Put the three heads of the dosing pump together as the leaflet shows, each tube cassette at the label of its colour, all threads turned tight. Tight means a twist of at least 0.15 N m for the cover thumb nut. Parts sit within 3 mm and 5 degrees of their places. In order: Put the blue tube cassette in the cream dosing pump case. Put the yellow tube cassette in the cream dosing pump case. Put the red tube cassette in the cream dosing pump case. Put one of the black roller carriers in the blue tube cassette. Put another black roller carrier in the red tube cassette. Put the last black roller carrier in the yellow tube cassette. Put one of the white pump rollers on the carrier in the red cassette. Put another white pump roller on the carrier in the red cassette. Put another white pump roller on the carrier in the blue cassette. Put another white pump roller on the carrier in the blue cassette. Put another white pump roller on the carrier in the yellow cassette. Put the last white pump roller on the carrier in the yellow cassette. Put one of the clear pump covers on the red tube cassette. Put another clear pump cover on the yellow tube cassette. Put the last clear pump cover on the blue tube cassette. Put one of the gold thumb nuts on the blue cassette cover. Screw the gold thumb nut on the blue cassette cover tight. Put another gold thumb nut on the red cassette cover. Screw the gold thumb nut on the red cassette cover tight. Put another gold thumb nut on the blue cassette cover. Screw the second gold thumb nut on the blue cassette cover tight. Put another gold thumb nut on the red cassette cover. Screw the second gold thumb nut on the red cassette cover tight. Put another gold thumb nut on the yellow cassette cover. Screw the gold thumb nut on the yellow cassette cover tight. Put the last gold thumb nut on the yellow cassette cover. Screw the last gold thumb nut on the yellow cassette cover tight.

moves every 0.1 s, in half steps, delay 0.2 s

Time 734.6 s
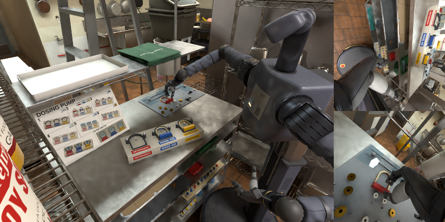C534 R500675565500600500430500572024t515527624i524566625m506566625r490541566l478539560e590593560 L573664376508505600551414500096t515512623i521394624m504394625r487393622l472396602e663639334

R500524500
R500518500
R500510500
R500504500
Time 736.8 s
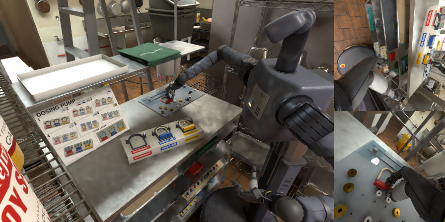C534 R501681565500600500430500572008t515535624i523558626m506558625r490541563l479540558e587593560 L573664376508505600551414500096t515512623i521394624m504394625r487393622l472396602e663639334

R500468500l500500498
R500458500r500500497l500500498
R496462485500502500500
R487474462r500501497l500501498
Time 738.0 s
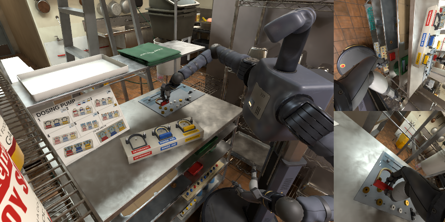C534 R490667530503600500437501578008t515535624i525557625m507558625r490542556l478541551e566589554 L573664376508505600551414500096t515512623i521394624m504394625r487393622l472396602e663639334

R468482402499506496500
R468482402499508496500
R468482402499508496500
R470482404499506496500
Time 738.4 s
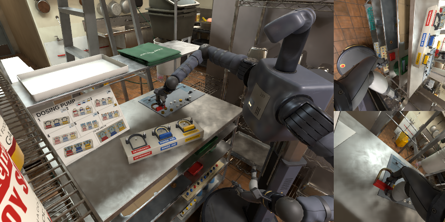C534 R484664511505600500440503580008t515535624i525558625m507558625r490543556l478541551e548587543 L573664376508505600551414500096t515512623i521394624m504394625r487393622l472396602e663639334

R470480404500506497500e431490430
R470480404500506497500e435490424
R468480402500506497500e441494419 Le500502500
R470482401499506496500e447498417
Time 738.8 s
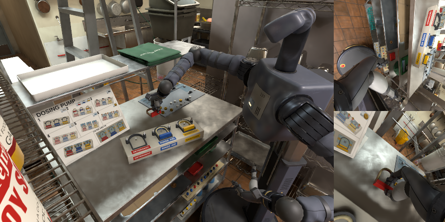C534 R477660490508600499445505583008t515535624i525558625m507559625r490543556l478541551e533586528 L573664376508505600551414500096t515512623i521394624m504394625r487393622l472396602e663638334

R468480402499506496500e453500415
R468480402499508498500e457496407
R470486404499508498500
R470490404499506498500
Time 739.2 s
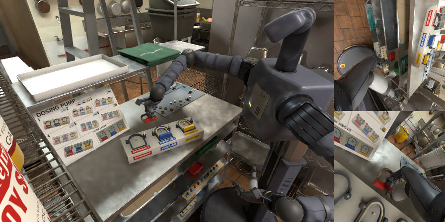C534 R469656466511599498450507586008t515535624i525558625m507559625r490543556l478541551e522585509 L573664376508505600551414500096t515512623i521394624m504394625r487393622l472396602e663639334

R470494401499506496500
R471500403500506497500
R473500414500506500500
R479500432498504501500e495508417
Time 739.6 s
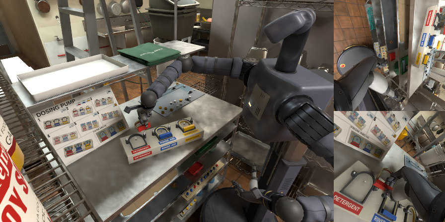C534 R464654447513599497454509589008t515535624i525558625m507559625r490543556l478541551e516588486 L573664376508505600551414500096t515512623i521394624m504394625r487393622l472396602e663639334

R486512457498502501500e499506444
R495532484t505526489m499486493
R499536498
R498520504
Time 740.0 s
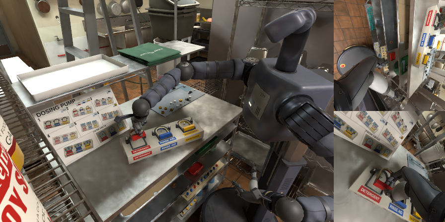C534 R460656434513599497457509590008t515535624i525558625m507558625r490543556l478541551e516591472 L573665376508505600551414500096t515512623i521394624m504394625r487393622l472396602e663639334

hold
hold
R502498499
hold
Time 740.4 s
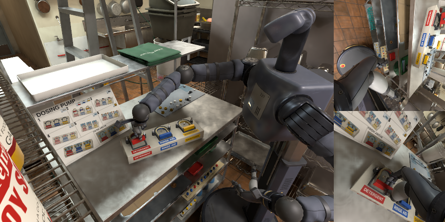C534 R459660434513599497457509590008t516535624i525558625m507558625r490543556l478541551e516593472 L573664376508505600551414500096t515512623i521394624m504394625r487393622l472396602e663639334

hold
hold
hold
R502508499504504499500
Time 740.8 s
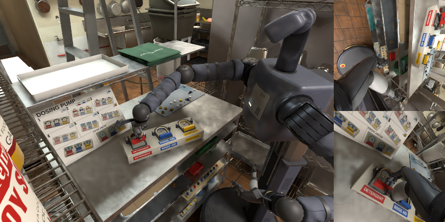C534 R460660434513599497457509590008t516535624i525558625m507558625r490543556l478541551e516593472 L573664376508505600551414500096t515512623i521394624m504394625r487393622l472396602e663639334

R502518499509506498500
R500522497507502499500
R500520500
R496512501
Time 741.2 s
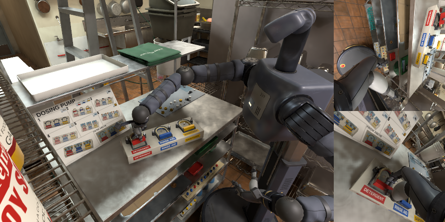C534 R460663434514599500459506591008t516535624i525558625m507558625r490543556l478541551e517595469 L573664376508505600551414500096t515512623i521394624m504394625r487393622l472396602e663639334

R494506502501500502500
R497508500505500506500
R503512498507500512500
R503514498506500513500
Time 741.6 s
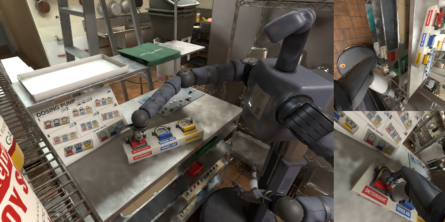C534 R459665434512599502458503591008t516535624i525558625m507558625r490543556l478541551e517597467 L573664376508505600551414500096t515512623i521394624m504394625r487393622l472396602e663639334

R503512500502502512500
R503510500497502510500
R503508500497500510500
R503504500
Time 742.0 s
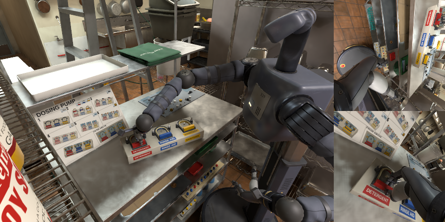C534 R460668434503600504459498591008t516535624i525558625m507558625r490543556l478541551e517597469 L573664376508505600551414500096t515512623i521394624m504394625r487393622l472396602e663639334

hold
hold
hold
hold
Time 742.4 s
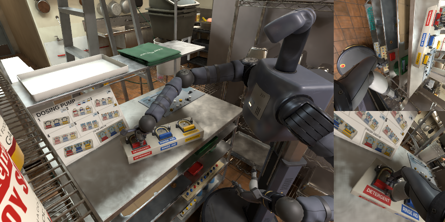C534 R460669434500600503459497591008t516535624i525558626m507558625r490543556l478541551e517597470 L573664376508505600551414500096t515512623i521394624m504394625r487393622l472396602e663639334

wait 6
Rt502514496i498493498m499493497
Rt499500500i500499500m500499500
Rt500499500i500501500m500501500
Rt500498500i500503500m500503500
R500502500t500497499i500504499m500504499
Rt500494500i500508500m500507500r500499502l500499501
Rt500495500i500506500r501497503l501498505
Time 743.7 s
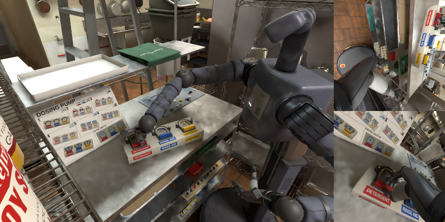C534 R460669434501600503459497591016t516531624i525562625m507562625r490543556l478541551e517598470 L573664376508505600551414500096t515512623i521394624m504394625r487393622l472396602e663639334

Ri499503500m499503500r500498506
Rr500499504
Rl500500502
R500488500r500500502l500500502
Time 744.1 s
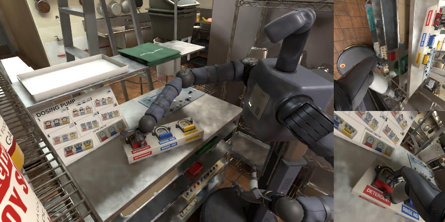C534 R460669434501600503459497591024t516527624i524566625m507566625r490540561l479539556e517598470 L573664376508505600551414500096t515512623i521394624m504394625r487393622l472396602e663639334

R501466502r500500502
R500450503r500500502l500500502
R500450500r500500502e497466502
R500464500r500500502l500500502
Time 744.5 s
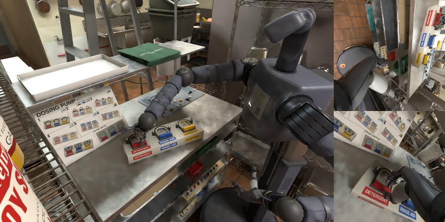C534 R460661434500600503459497591024t515527624i524566625m506566625r490540564l478539558e516594472 L573664376508505600551414500096t515512623i521394624m504394625r487393622l472396602e663639334

R502484499r500500502l501500501
hold
hold
R498500501
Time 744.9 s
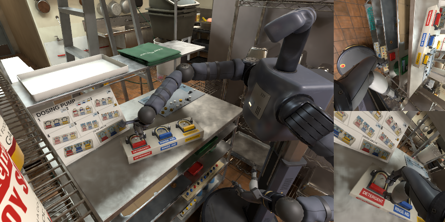C534 R460658434500600504459497591024t515527624i524566625m506566625r490540566l479539559e516591472 L573664376508505600551414500096t515512623i521394624m504394625r487393622l472396602e663639334

Ri500502501
Rt499491502i499512502m499493496
Rt499477502i497526502m499481478
Rt500470500i494531499m499479462
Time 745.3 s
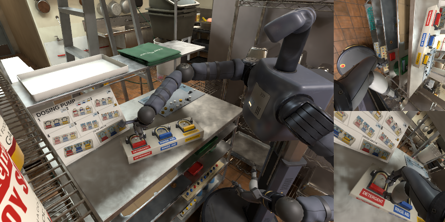C534 R460658434500600503459497591031t515522625i523574627m506562622r490540566l479539559e516591472 L573664376508505600551414500096t515512623i521394624m504394625r487393622l472396602e663639334

Rt500471497i495525497m499486461
Ri496515496m500496476
Rt500491498i496506498m501498490
Rm501500495
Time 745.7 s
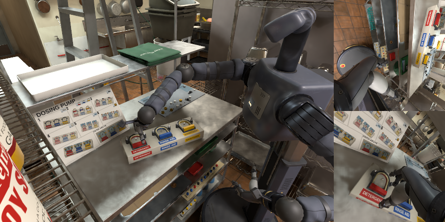C534 R460658434501600503459497591068t515490624i518603625m505543579r490540566l479539559e516591472 L573664376508505600551414500096t515512623i521394624m504394625r487393622l472396602e663639334

Rm501500496
R507502512500494500500t500508501i499491501
R520504535500484500500t500511501i499488501
R530506560500474500500t500513501i500485497
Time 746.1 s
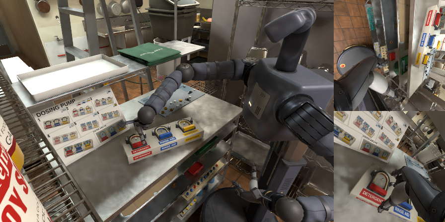C534 R461658436500600504456497590063t515493624i515599625m506543575r490540566l479539559e516590474 L573665376508505600551414500096t515512623i521394624m504394625r487393622l472396602e663639334

R537508575500468500500t500510497i500488491
R542512582500464500500t500511490i501486483e518482613
R543512580500464500500t501513483i501489486e528478613
R545510579499464498500i502490492e537484611
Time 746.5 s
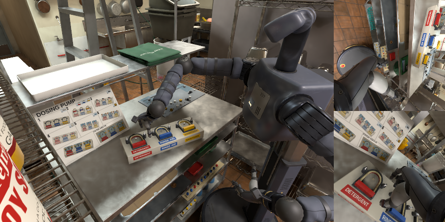C534 R469660452499600504435496576037t515509619i516579612m506543575r490540566l479539559e518587497 L573664377508505600551414500096t515512623i521394624m504394625r487393622l472396602e663639334

R545512579499464498500t501511491i501491498e546490609
R543510580499464498500t501510497i502489500e554488603
R545512582499464498500t501510499i501495500
R546512581500464500500t501509499i501495500
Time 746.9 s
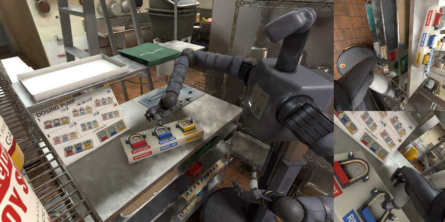C534 R479663470499600503417497555017t517522607i518567608m506543575r490540566l479539559e528584520 L573665376508505600551414500096t515512623i521394624m504394625r487393622l472396602e663639334

R545512579500464500500t500505500i499500500
R542514579499464498500t499498499i500495498m500500498r500500499
R543514580499464498500t500497500i500499500m500500499r500500501
R543514580499464498500t500502500r500500501
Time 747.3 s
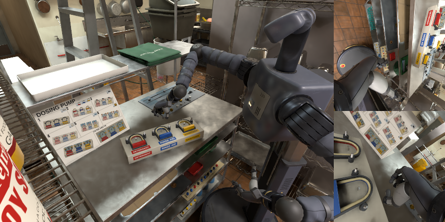C534 R487665485498600502406498534011t517528606i518565607m506543574r490540566l479539559e546585542 L573664376508505600551414500096t515512623i521394624m504394625r487393622l472396602e663639334

R543514580500464500500t501503500e624526570
R543512580500462500500t500501499i500498499r500500499e629528556
R545514582499462498500t501506497i501492497m500500498r500500497l500500498
R542512582499464498500t500502499i500498499m500501500r500500499l500499500
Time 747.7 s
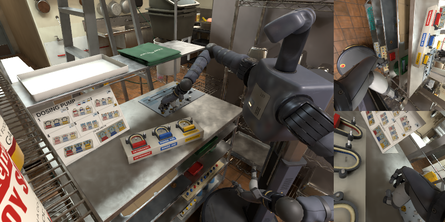C534 R497668503499600501400498506009t517529606i518564608m506543574r490540566l479539559e573590557 L573664376508505600551414500096t515512623i521394624m504394625r487393622l472396602e663639334

R542514582500464500500t501506499i501496499m500500498r500500498l500500499
R542514579500464500500t500498502i499505502m500500502r500500502l500500501
R540514573500466500500e569500504
R538512570502466499500e548488500 Le501498502
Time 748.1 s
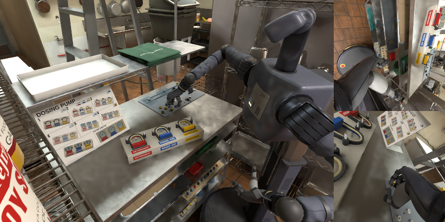C534 R508672522499600500403499476005t518532605i518561607m506543573r490540565l479539559e597593561 L573664376508505600551414500096t515512623i521394624m504394625r487393622l472396602e663639334

R538512570502468499500
R536512568500468500500
R536510571499466498500
R540512576500464497500
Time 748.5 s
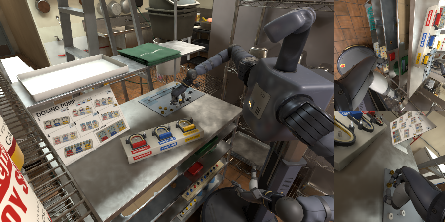C534 R515674536499600500410499456008t518530606i518564608m506543574r490540566l479539559e606591560 L573664376508505600551414500096t515512623i521394624m504394625r487393622l472396602e663639334

R542514579500462500500
R542514579500462500500
R542512579500462500500e494518499
R541512577500462500500
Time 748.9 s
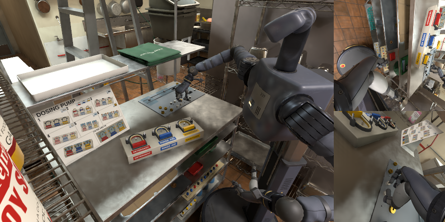C534 R525677555500600500428500431008t518530606i518564608m506543574r490540566l479539559e609593560 L573664376508505600551414500096t515512623i521394624m504394625r487393622l472396602e663639334

R536512568502468499500
R530510553502474499500
R516506530502484499500
R506502511
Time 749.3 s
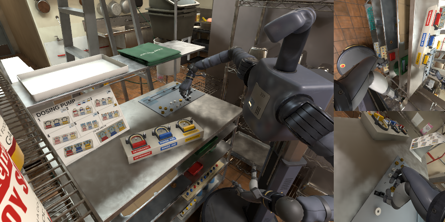C534 R533679569500600500444500417008t518530606i518564608m506543574r490540566l479539559e606595560 L573664377508505600551414500096t515512623i521394624m504394625r487393622l472396602e663639334

hold
hold
hold
hold
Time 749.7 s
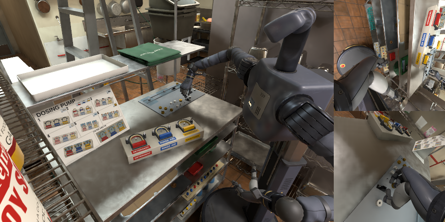C534 R533679569500600500445500416008t518530606i518564608m506543574r490540566l479539559e605595560 L573664376508505600551414500096t515512623i521394624m504394625r487393622l472396602e663639334

hold
R502512499500496500500
R504522499498494501500
R503524500498496501500
R501522502500498500500
R500518500
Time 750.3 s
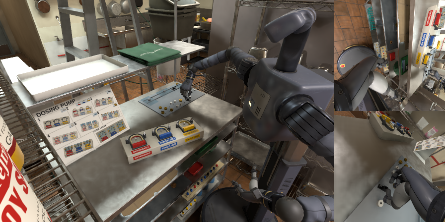C534 R533683569500600499448499415008t518530606i518564608m506543574r490540566l479539559e602595561 L573664376508505600551414500096t515512623i521394624m504394625r487393622l472396602e663639334

R500512500
R502506499
hold
hold
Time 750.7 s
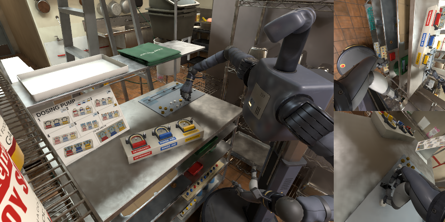C534 R533686569500600500448500415008t518530606i518564608m506543574r490540566l479539559e599594561 L573664376508505600551414500096t515512623i521394624m504394625r487393622l472396602e663639334

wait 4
Rt500505500i501495500
hold
Ri501495500
Ri500495500
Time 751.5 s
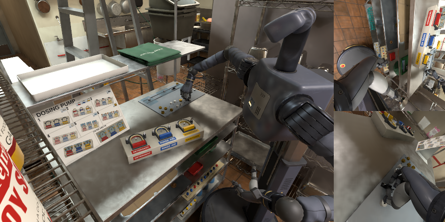C534 R534686569500600500448500415003t518534606i518560608m506543574r490540566l479539559e600594561 L573664376508505600551414500096t515512623i521394624m504394625r487393622l472396602e663639334

Rt500498499i500499499
Rt500500498i500497498m500500498r500500498l500500499
Rt501504497i501496497m500500497r500500497l501500497
Rm500500497
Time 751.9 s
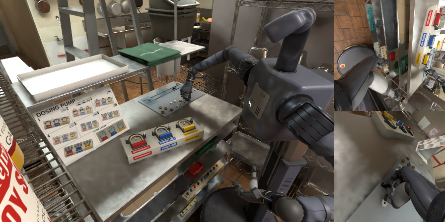C534 R534686569500600500448500415003t518533606i518558607m506543574r490540566l478539559e600594561 L573664376508505600551414500096t515512623i521394624m504394625r487393622l472396602e663639334

R500492500t501505498i501495498m500500497r500500497l501501497
R500480500m500500497r500500497
R494476487500506500500m500500497r500500497l500500498
R485480466500520500500t500505498m500500497r500500497l500500498
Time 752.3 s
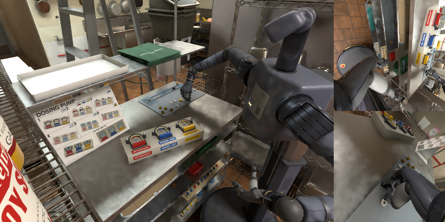C534 R533683569500600500448500415001t518534605i519558608m506543569r490540562l479540555e601594561 L573664376508505600551414500096t515512623i521394624m504394625r487393622l472396602e663639334

R477486449499530498500
R474486439500534500500m500500497r500501497l500501498
R472486436500536500500
R471484434500538500500i501494497m500500497r500501498l500501498
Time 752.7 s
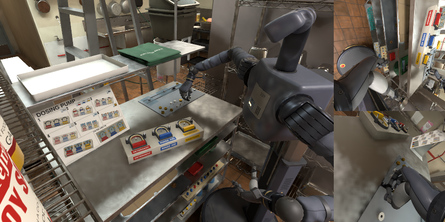C534 R529681559500600500432500426001t518534606i519558608m507543567r490540559l479540553e608594560 L573664376508505600551414500096t515512623i521394624m504394625r487393622l472396602e663639334

R471486434500538500500
R472486436500538500500
R473486437498536501500m500501499r499501499l500501499
R475486440498532501500
